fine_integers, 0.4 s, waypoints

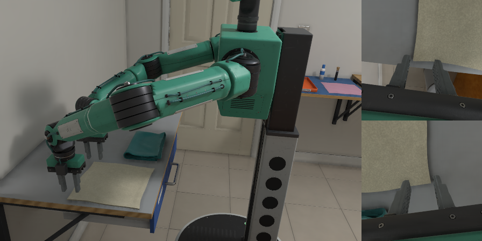R 601 170 845, -6 0 -100, 100 0 -6, 37. L 605 388 845, -7 0 -100, -100 0 7, 37. Base. Camera 155 1264 1523, 9 -91 -41, -99 -12 4
60138,17047,84467,-21884,-21966,583,3677,60501,38769,84450,21896,-21886,-737,3711,0,0,0

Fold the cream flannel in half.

60169,17276,81147,-22002,-21881,511,3677,60259,38183,81105,21914,-21892,-705,3711,-6,-21,-1
